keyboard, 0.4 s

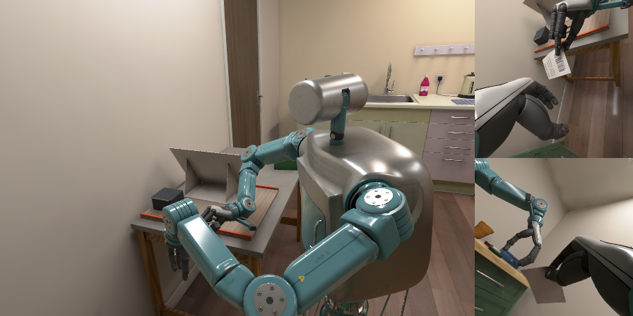R -155 562 781, -67 41 -62, -30 -91 -28, 0, tips 15 41 124, 17 52 125, 6 45 63. L -188 575 632, 2 98 -21, 50 -19 -85, 44, tips 15 -17 124, 21 -76 125, 4 -76 125. Base. Camera 771, -2 37 93, 100 6 0

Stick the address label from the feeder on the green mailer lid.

B -110 -6 -2.9
